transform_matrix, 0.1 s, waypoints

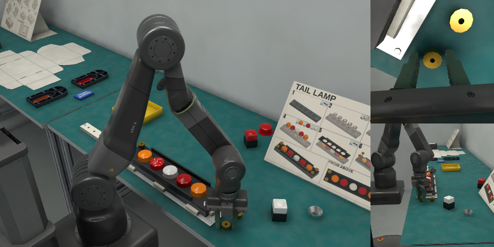R 306 -270 21, 0 0 -100, 61 -80 0, 36. Base. Camera -335 -735 902, 60 58 -55, 69 -73 -2
matrix: 0.795 0.606 0.005 0.306 0.606 -0.795 0.001 -0.270 0.004 0.002 -1.000 0.021; gripper: 0.036
base: 0.000 0.000 0.000

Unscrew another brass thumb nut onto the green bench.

matrix: 0.854 0.520 0.004 0.308 0.520 -0.854 0.001 -0.266 0.004 0.001 -1.000 0.052; gripper: 0.040
